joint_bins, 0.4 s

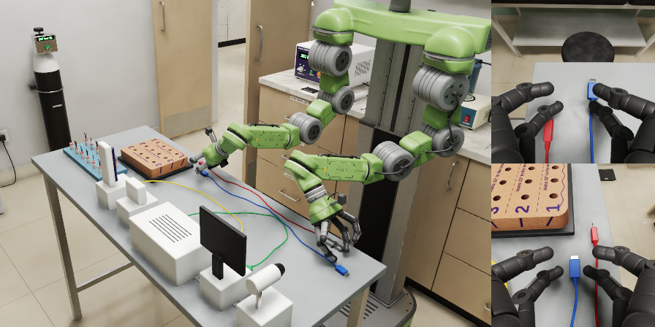R joints 3 -20 70 57 91 123 -56, 477 -402 43, 0 -72 -70, -100 0 0, 44, tips 18 -30 131, 18 30 131, -18 21 145, -18 -22 145. L joints -22 -16 74 44 71 150 -56, 477 218 44, 2 72 -69, 100 -2 0, 44, tips 18 30 130, 18 -30 130, -18 -21 147, -18 32 151. Torso joints 663. Base. Camera 1322 727 799, -60 -65 -47, -74 67 3

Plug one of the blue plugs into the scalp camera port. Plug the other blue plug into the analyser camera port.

128 128 134 127 124 134 121 89 128 128 128 128 128 128 128 128 129 128 131 130 128 127 137 123 122 134 120 89 128 128 128 128 128 128 128 128 128 128 128 129 128 128 128 128
